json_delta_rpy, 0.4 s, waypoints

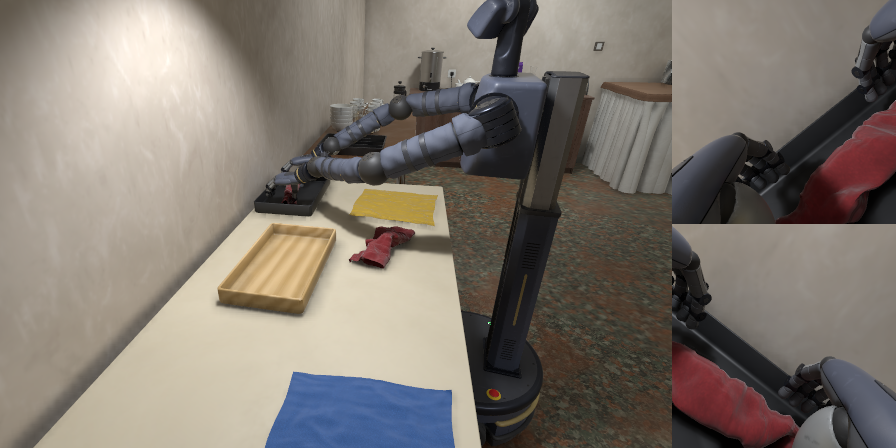R 795 -151 837, 32 16 -93, 90 25 35, 61, tips 15 7 124, 21 84 125, 4 83 125, -12 83 122, -28 86 109. L 773 12 835, 35 -8 -93, -94 3 -35, 66, tips 15 -2 122, 21 -83 125, 4 -83 125, -13 -83 122, -28 -86 109. Base. Camera 143 1292 1409, 27 -85 -44, -95 -30 -1

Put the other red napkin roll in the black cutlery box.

{"right": {"position": {"x": -1.6, "y": -0.6, "z": 0.6}, "rotation": {"roll": -0.1, "pitch": 1.6, "yaw": 0.0}, "grip": 0.61, "thumb": {"thumb_x": 0.5, "thumb_y": 2.8, "thumb_z": -0.1}, "index": {"index_x": 0.2, "index_y": 0.8, "index_z": 0.1}, "ring": {"ring_x": 0.0, "ring_y": 0.2, "ring_z": 0.0}, "little": {"little_x": -0.4, "little_y": 0.5, "little_z": -0.4}}, "left": {"position": {"x": -1.6, "y": -0.8, "z": 1.3}, "rotation": {"roll": -0.3, "pitch": 1.6, "yaw": 0.1}, "grip": 0.62, "thumb": {"thumb_x": 0.3, "thumb_y": -7.4, "thumb_z": 2.1}, "index": {"index_x": 0.2, "index_y": -0.7, "index_z": -0.7}, "middle": {"middle_x": 0.0, "middle_y": 0.1, "middle_z": 0.0}, "ring": {"ring_x": -0.1, "ring_y": -0.2, "ring_z": 0.0}, "little": {"little_x": -0.1, "little_y": 0.4, "little_z": 0.1}}}
